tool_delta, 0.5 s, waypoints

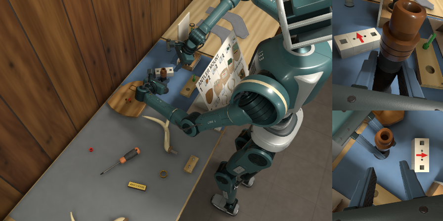R 28 1006 983, -46 89 4, -31 -20 93, 36. L -24 1104 981, 49 40 77, 85 0 -53, 30. Base. Camera 1187, -1 82 58, 100 1 0

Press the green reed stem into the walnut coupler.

R427516516516510437500 L497500500500500500470 B500500500
